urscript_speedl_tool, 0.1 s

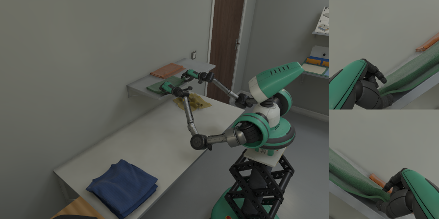R 137 780 1699, -60 70 39, -59 -72 38, 6, tips 15 33 124, 15 65 126, 7 43 72, -10 41 64, -21 39 58. L -23 778 1508, -48 70 53, 47 72 -52, 16, tips 15 -25 125, 15 -69 126, 6 -44 74, -10 -40 66, -21 -39 60. Base. Camera 1170, -1 53 85, 100 2 0

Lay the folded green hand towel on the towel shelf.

speedl(in_tool([0.010, -0.032, -0.053, 0.07, -0.03, -0.03]), a=5) # right
rq_move(246) # right
set_thumb([0.000, 0.000, 0.000]) # right
set_index([0.000, 0.000, 0.000]) # right
set_middle([0.000, 0.000, 0.000]) # right
set_ring([0.000, 0.000, 0.000]) # right
set_little([0.000, 0.000, 0.000]) # right
speedl(in_tool([0.007, 0.038, -0.042, 0.00, 0.00, 0.00]), a=5) # left
rq_move(213) # left
set_thumb([0.000, 0.000, 0.000]) # left
set_index([0.000, 0.000, 0.000]) # left
set_middle([0.000, 0.000, 0.000]) # left
set_ring([0.000, 0.000, 0.000]) # left
set_little([0.000, 0.000, 0.000]) # left
set_base([0.000, 0.000, 0.00])
